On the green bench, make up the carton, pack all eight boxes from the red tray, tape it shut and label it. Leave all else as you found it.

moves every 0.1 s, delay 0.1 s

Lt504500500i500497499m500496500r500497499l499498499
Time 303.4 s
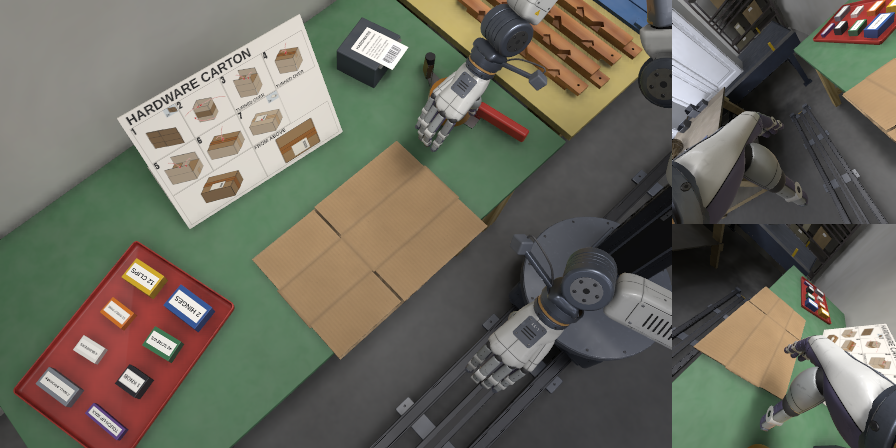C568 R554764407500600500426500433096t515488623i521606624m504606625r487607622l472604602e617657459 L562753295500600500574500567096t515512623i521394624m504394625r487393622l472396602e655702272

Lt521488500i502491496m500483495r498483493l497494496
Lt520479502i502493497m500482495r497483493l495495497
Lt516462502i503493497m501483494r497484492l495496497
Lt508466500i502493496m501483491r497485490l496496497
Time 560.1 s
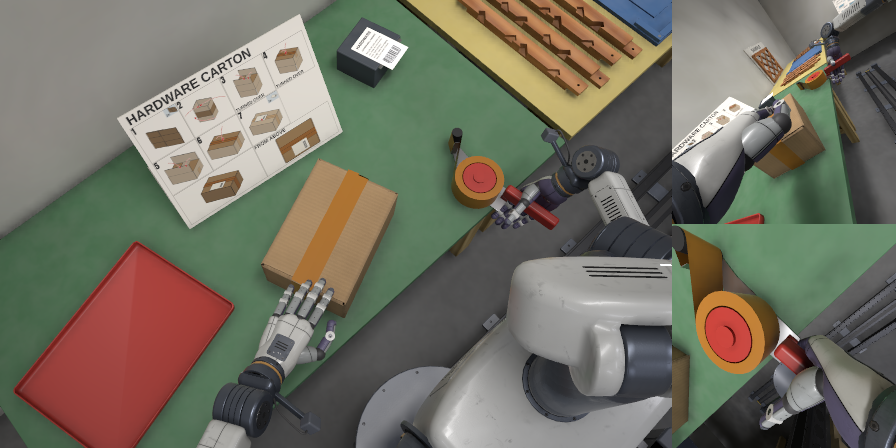C568 R587805375425533443505589545096t515490624i521602625m504600626r488602622l472602603e642759311 L481773305516593532459536416034t555408566i526363605m505355609r483367608l459386595e436708197

R527488520t500511502i500496501m500501500r500496500l500496502
R530486523t500499500i500498500m500498500r500497500l500501500
R531485524500500499500t500514500i500482500m500483500r500481500l500490503
R530484523500501496500t500504497i500493499m500491499r500493500l501492503
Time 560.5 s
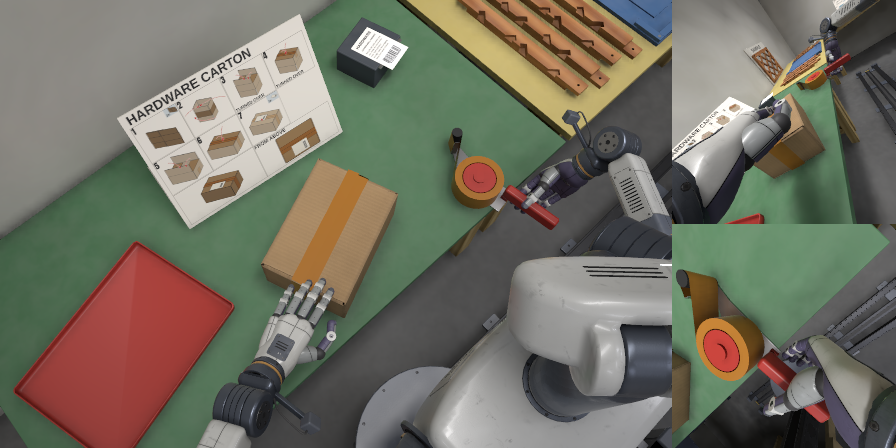C568 R599800384425533443505589545077t515502626i521593626m504594626r488593622l472597606e646756317 L481773305516593533459536416034t555408566i526363605m505355609r483367608l459386595e436708197

R527484520501502485500t500499498i500502499m500501499r500502500l501498501
R523484516503502474500m500509500l500506498
R517482514505503467500t500494500
R511481513508503466500
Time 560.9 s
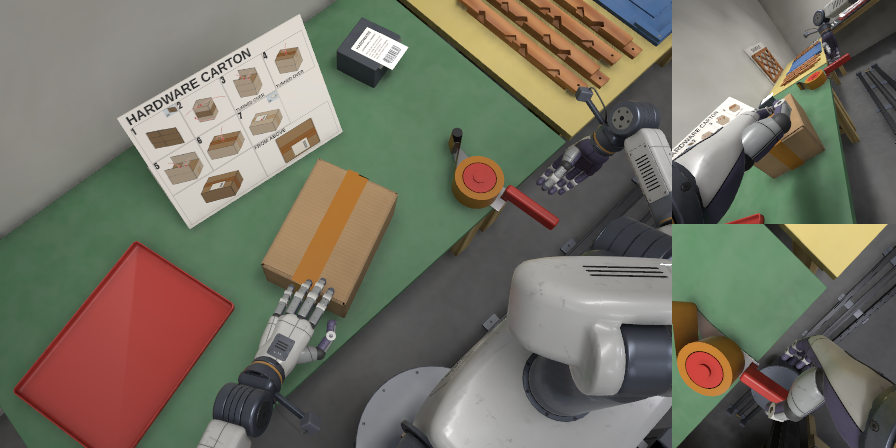C568 R610794392434553446529583547073t515503624i521591625m504591625r488591622l473592608e652750324 L481773305516593532459536416034t555408566i526363605m505355609r483367608l459386595e436708197

R502480512512502468500
R493480509516500470500
R477483498520497474500
R465486488522493479500
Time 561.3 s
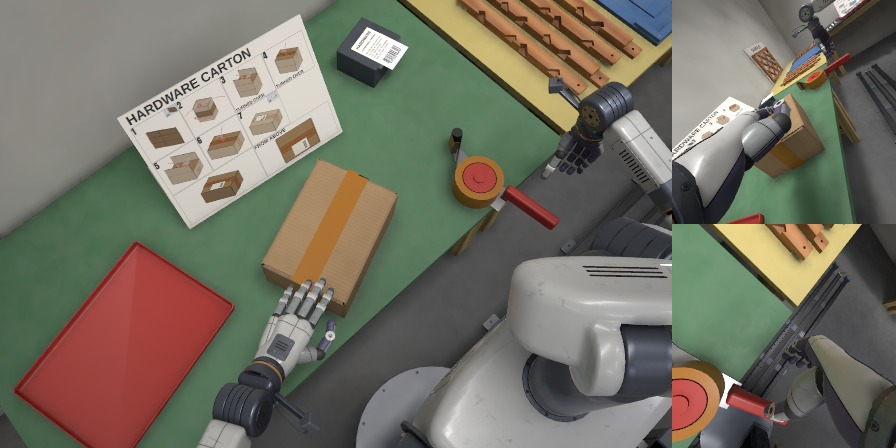C568 R611787397466586462562551559075t515502624i521592625m504592626r488592622l472594608e658741331 L481773305516593532459536416034t555408566i526363605m505355609r483367608l459386595e436708197

R464490481517492488500
R471495481511493495500
R484499487505496499500
hold
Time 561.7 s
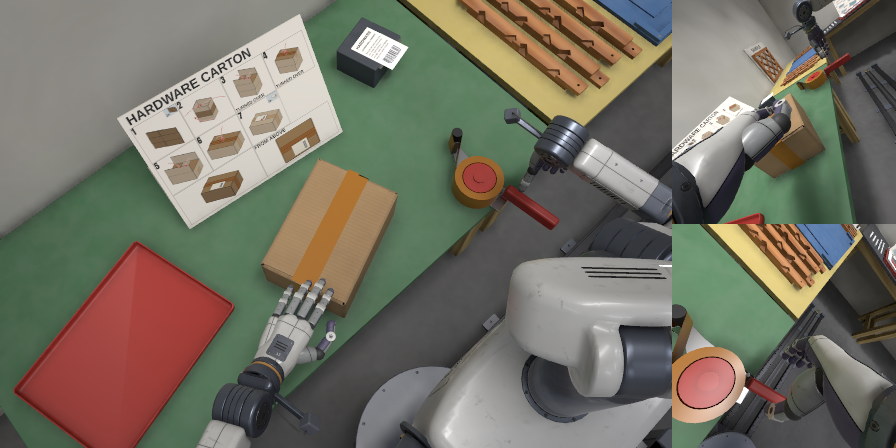C568 R599784391484596479563527573075t515502624i521592625m504592626r488592622l472594608e658740333 L481773305516593532459536416034t556408566i526363605m505355609r483367608l459386595e436708197

hold
hold
hold
R498510497t500512500i500488500m500488500r500489500l500489502
